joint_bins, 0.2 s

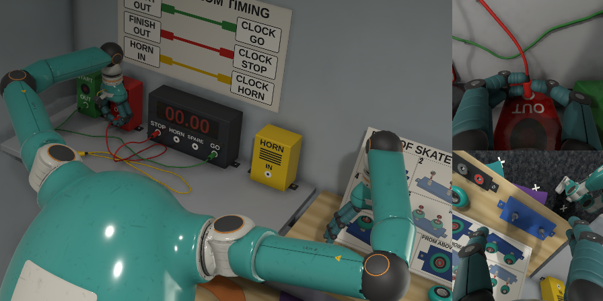R joints 120 125 -65 118 118 -107 -98, 332 -437 145, 0 1 -100, -57 82 1, 126, tips 0 -75 146, 12 74 147, -12 74 147. L joints 111 90 -74 84 100 -89 -74, 566 426 32, 7 -1 -100, 9 100 0, 5, tips 0 12 128, 12 -10 129, -12 -11 130. Torso joints 344. Base. Camera -851 -672 1051, 76 38 -52, 49 -87 8

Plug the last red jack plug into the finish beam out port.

128 128 128 128 128 128 128 255 128 128 128 128 128 128 128 128 128 128 128 128 128 128 128 128 0 128 128 128 128 128 128 128 128 128 128 128 128 128
